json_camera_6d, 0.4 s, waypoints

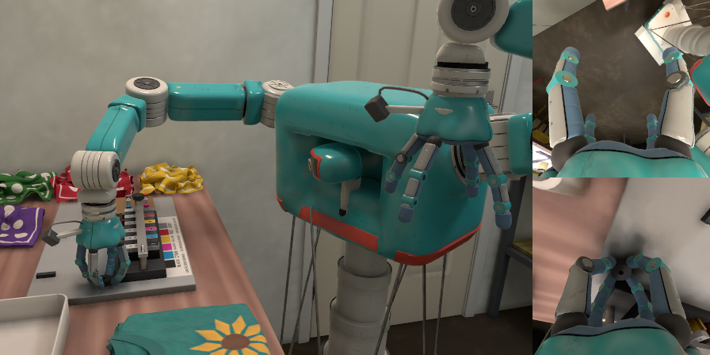R -308 191 885, -4 96 29, 7 -29 96, 25, tips 0 -19 123, 19 0 123, 0 19 124, -19 0 124. L 210 27 558, -3 96 29, -64 -24 73, 126, tips 0 73 123, 73 0 123, 0 -73 123, -73 0 123. Base. Camera 488, 3 -95 -30
{"right": {"position": [-0.308, 0.191, 0.885], "rotation": [-0.997, -0.055, 0.060, 0.074, -0.287, 0.955], "gripper": 0.025, "thumb": [0.000, -0.019, 0.123], "index": [0.019, 0.000, 0.123], "middle": [0.000, 0.019, 0.124], "ring": [-0.019, 0.000, 0.124]}, "left": {"position": [0.210, 0.027, 0.558], "rotation": [-0.770, 0.162, -0.617, -0.637, -0.243, 0.731], "gripper": 0.126, "thumb": [0.000, 0.073, 0.123], "index": [0.073, 0.000, 0.123], "middle": [0.000, -0.073, 0.123], "ring": [-0.073, 0.000, 0.123]}, "base": [0.000, 0.000, 0.000]}

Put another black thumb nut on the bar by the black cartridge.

{"right": {"position": [-0.308, 0.191, 0.885], "rotation": [-0.997, -0.055, 0.060, 0.074, -0.287, 0.955], "gripper": 0.007, "thumb": [0.000, -0.013, 0.120], "index": [0.008, 0.000, 0.118], "middle": [0.000, 0.007, 0.118], "ring": [-0.007, 0.000, 0.118]}, "left": {"position": [0.210, 0.027, 0.558], "rotation": [-0.770, 0.161, -0.617, -0.637, -0.243, 0.731], "gripper": 0.126, "thumb": [0.000, 0.073, 0.123], "index": [0.073, 0.000, 0.123], "middle": [0.000, -0.073, 0.123], "ring": [-0.073, 0.000, 0.123]}, "base": [0.000, 0.000, 0.000]}
